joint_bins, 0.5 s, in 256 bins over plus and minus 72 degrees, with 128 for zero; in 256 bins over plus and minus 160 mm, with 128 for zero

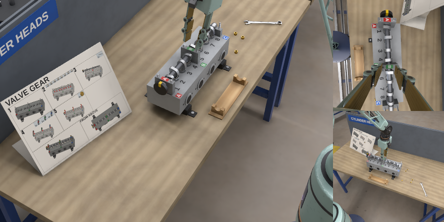R joints 19 26 109 9 41 -104, 725 -199 229, 12 6 -99, 98 -18 10, 46. Torso joints 120. Camera 59 1106 1438, 35 -58 -74, -86 -51 0

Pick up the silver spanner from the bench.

137 123 142 167 114 115 0 128
